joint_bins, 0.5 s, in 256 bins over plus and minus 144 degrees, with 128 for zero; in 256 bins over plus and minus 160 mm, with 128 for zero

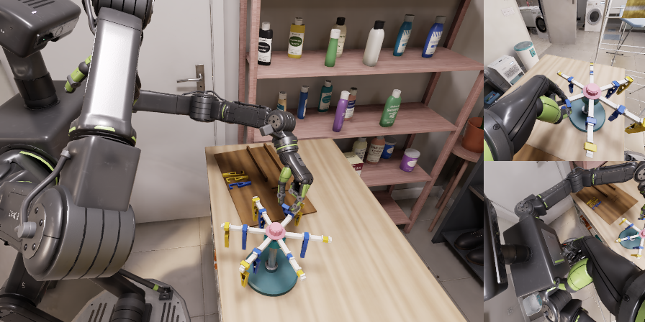R joints 115 38 -55 106 -25 100 -111, 173 -93 526, -82 1 -57, 42 68 -60, 49, tips 15 15 124, 21 79 125, 4 79 125, -12 80 122, -27 82 110. L joints 73 18 -65 65 93 -61 7, 579 -32 189, -31 -39 -87, -77 64 -1, 6, tips 14 -34 125, 15 -66 126, 6 -44 66, -10 -41 59, -21 -41 53. Torso joints 457. Base. Camera 437 -623 759, 3 81 -59, 100 -2 2

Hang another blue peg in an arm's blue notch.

128 128 128 128 128 128 128 132 128 128 128 128 128 128 128 128 128 128 128 128 128 128 128 127 129 128 130 127 130 129 0 128 128 128 128 128 128 128 128 128 128 128 128 128 128 128 128 128 128 128
